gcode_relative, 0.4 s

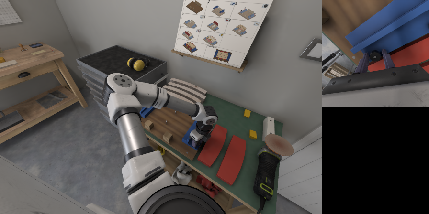R 641 -23 44, 0 0 -100, 84 -55 0, 38. Base. Head 22 45. Camera 245 30 662, 66 27 -71, 37 -93 0

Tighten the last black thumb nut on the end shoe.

G91 G1 X0.2 Y0.3 Z-0.4 A0.2 B0.0 C44.2 S37.9
